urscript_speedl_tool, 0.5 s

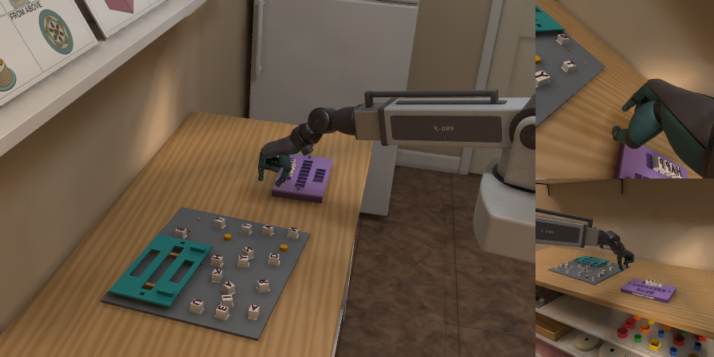R 51 868 1684, -10 99 3, -95 -10 29, 16, tips 16 23 122, 15 72 123, 7 36 87, -8 32 78, -18 32 70. Base. Camera 1753, 2 46 89, 100 -5 0

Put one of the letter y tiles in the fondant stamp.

speedl(in_tool([0.216, 0.015, 0.010, -0.02, -0.01, 0.12]), a=5)
rq_move(211)
set_thumb([0.000, 0.000, 0.000])
set_index([0.000, 0.000, 0.000])
set_middle([0.000, 0.000, 0.000])
set_ring([0.000, 0.000, 0.000])
set_little([0.000, 0.000, 0.000])
set_base([0.000, 0.000, 0.000])
